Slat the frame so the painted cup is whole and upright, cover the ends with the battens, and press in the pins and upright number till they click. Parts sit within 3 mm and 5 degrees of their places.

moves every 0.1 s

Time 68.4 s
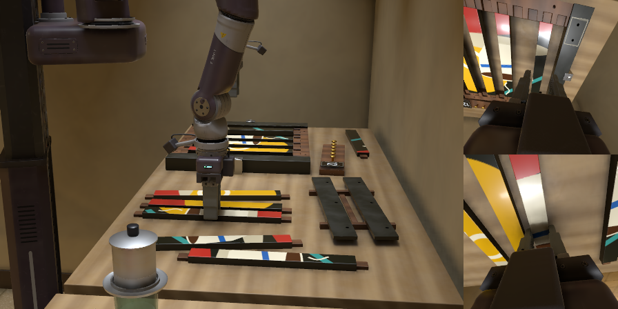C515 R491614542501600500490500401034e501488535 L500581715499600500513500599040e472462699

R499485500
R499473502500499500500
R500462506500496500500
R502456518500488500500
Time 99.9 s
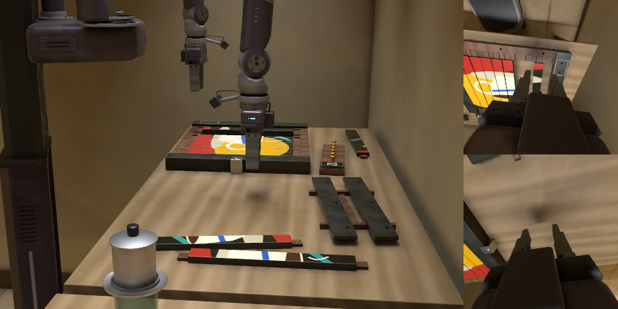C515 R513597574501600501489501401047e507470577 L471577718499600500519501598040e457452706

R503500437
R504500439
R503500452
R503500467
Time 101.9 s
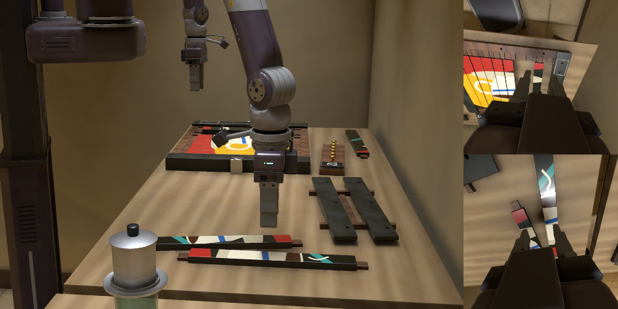C515 R517599494501600500489501401050e491481521 L471577718499600500519500598040e457452706

R501508476
R500508488
R500505496
hold
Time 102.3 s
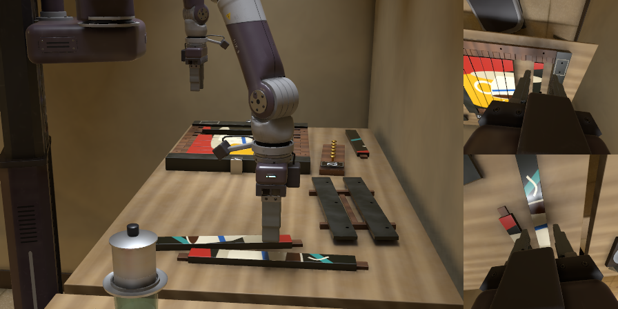C515 R518602489501600500489500401050e489487518 L471577718499600500519500598040e457452706

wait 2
R499499501
hold
R499499502 L499500501
L498500503
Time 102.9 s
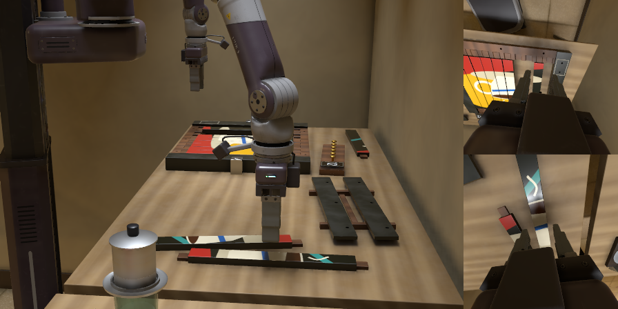C515 R518602489501600500489500401050e489487518 L471577718499600500519500598040e457452706

R499499502
L499500501
hold
hold
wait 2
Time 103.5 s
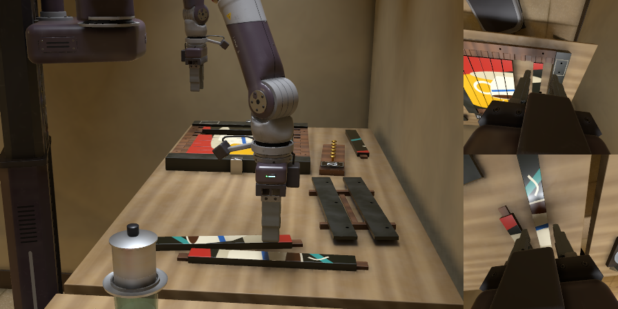C515 R518602489501600500489500401050e489487518 L471577719499600500519500598040e457453706

hold
R499506500500500500492 Le497501497
R499514500
R499518500
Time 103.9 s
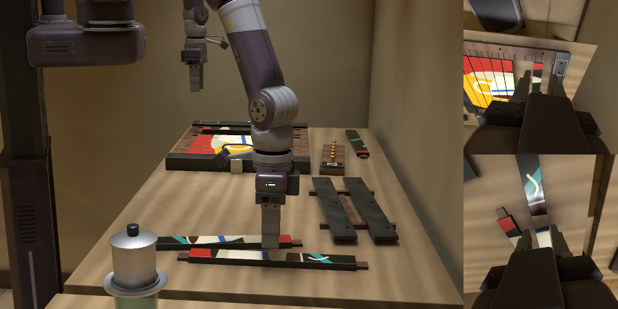C515 R518606489501600500489500401042e489491518 L471577719499600500519500598040e456453705

R500518499
R499517501
R499512501
R499507501
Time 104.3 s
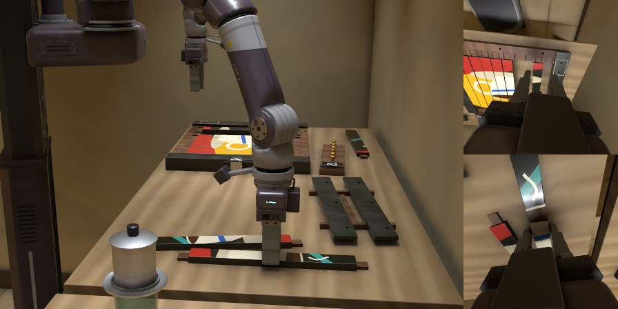C515 R518613489501600500489500401042e489498518 L471577719499600500519500598040e456453705

R499503500
hold
hold
R499498501500500500460
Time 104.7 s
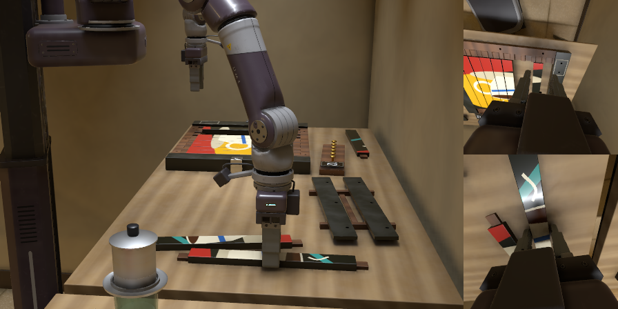C515 R518614489501600500489500401037e489499518 L471577719499600500519500598040e456453705

R499499501500500500460
R499499501500500500490
R499499501500500500490
R499499500500500500490
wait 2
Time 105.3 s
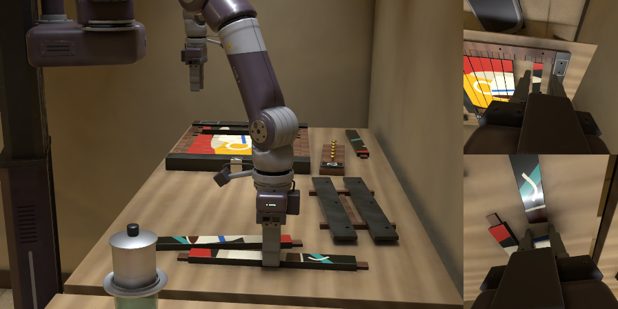C515 R518614489501600500489500401034e489499518 L471577719499600500519500598040e456453705

hold
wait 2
R499492501
R499483501
R499469503
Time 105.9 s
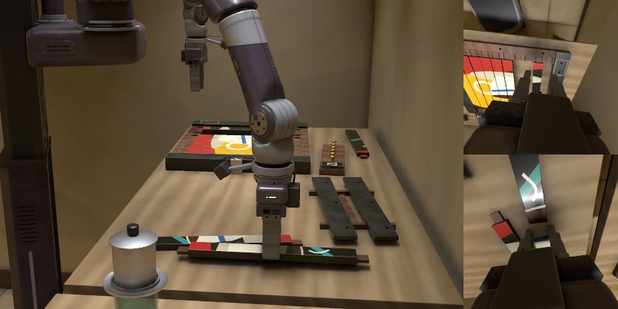C515 R518609489501600500489500401034e489496518 L471577718499600500519500598040e456453705

R498457508
R496453523500499500500
R494456539
R493469552501498501500
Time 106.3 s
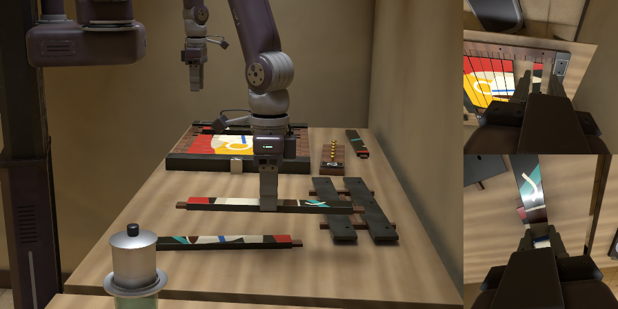C515 R517590501502600499490499401034e490475523 L471577719499600500519500598040e456453705

R492484561
R491493563501498500500
R491495565501498500500
R491496565501498501500
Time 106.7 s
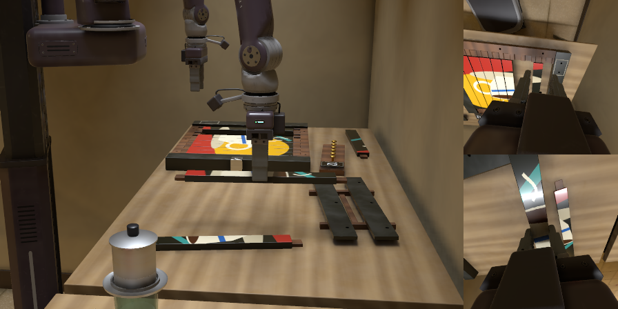C515 R514588529501600499493499400034e495464537 L471577719499600500519500598040e456453705

R491497563
R491497564501498500500
R492496564501498500500
R492496564501498500500
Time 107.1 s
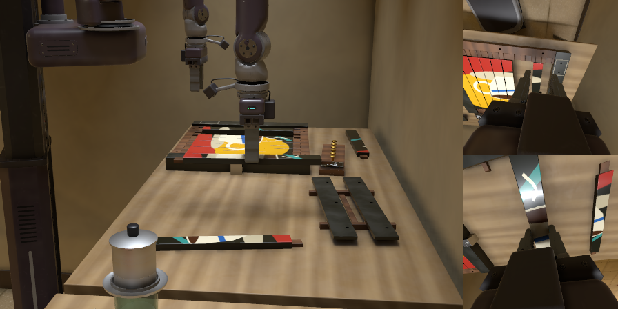C515 R511587557501600500495500400034e501460557 L471577719499600500519500598040e456453705

R492496563500498500500
R493496564501498500500
R494496564501498501500
R494495563501498501500
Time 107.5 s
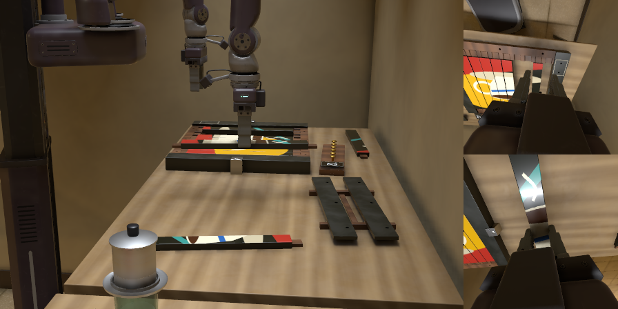C515 R508586585501600499498499400034e500459581 L471577719499600500519500598040e456453705

R495495563501498500500
R496495564501498500500
R495496565501498500500
R495496565501498500500e483500548
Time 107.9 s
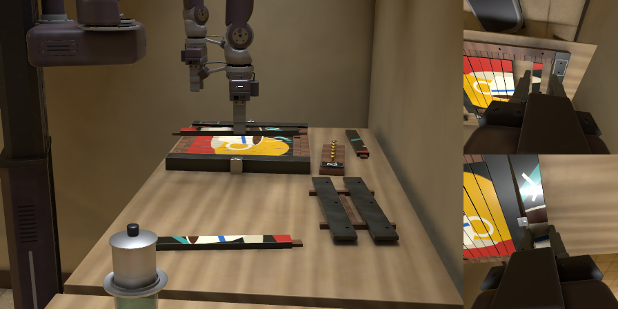C515 R505585613501600500501500400034e497458606 L471577719499600500519500598040e456453705

R496495564501498500500e476502542
R497495564500498500500
R493496564
R492497563501498500500
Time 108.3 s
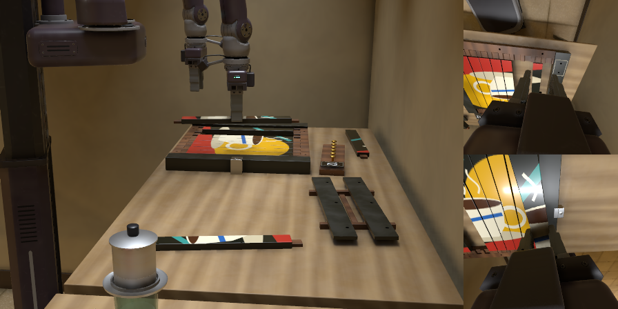C515 R503583641501600500503500400034e487460623 L471577719499600500519501598040e456453705

R492497564
R493497561501498500500
R493497558
R494498547502499500500
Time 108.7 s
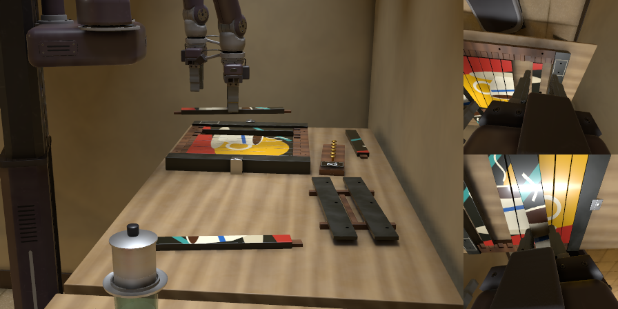C515 R501582667501600500506500400034e479466635 L471577719499600500519501598040e456453705

R496498535502499500500
R497498527501499500500
R497498520
R498498511
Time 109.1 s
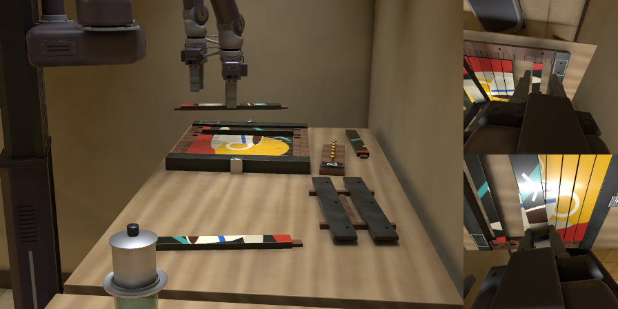C515 R500582678501600501507500400034e475471639 L471577719499600500519501598040e456453705

hold
R499499499
hold
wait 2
R500499498
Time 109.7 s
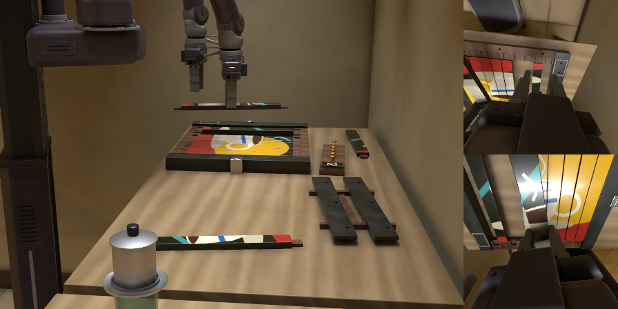C515 R500582679501600501507501400034e475471640 L471577719499600500519501598040e456453705

R500499497
hold
hold
hold
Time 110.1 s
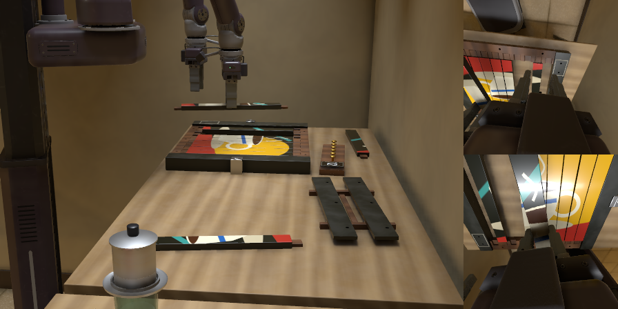C515 R500582678501600501507501400034e475471640 L471577719499600500519501598040e456453705

B501504497
B503514490
R499499500 B507528479
B510540470
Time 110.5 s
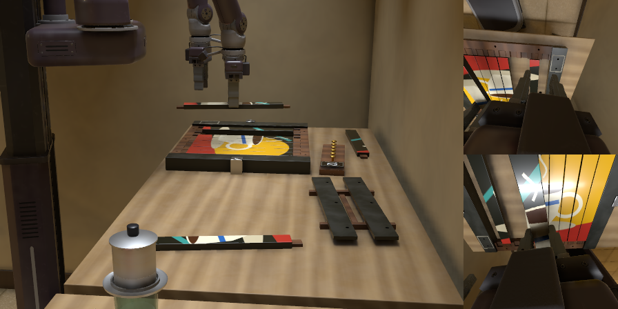C515 R502581681501600502502501400034e476471644 L476577723499600500523500597040e459453710

B512548465
B513550463
B512546466
B510537472
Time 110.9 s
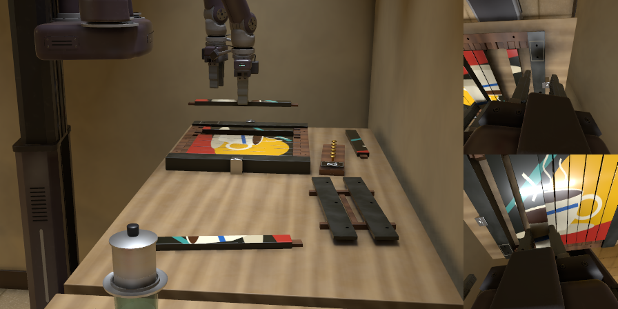C515 R510582695501600500492500400034e479471658 L488578740499600499533501594040e469453726

B506524481
B502509492
hold
hold
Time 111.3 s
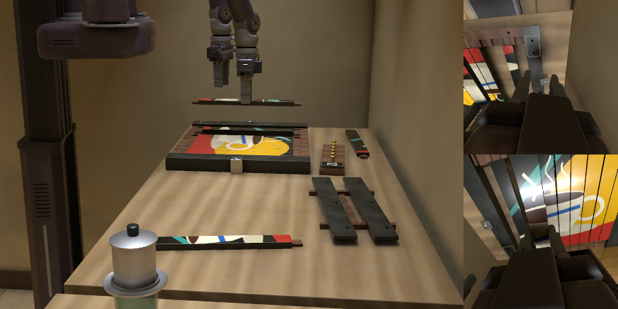C515 R511582695501600501489501401034e481470662 L490577740499600500536500593040e473452729

hold
hold
hold
hold
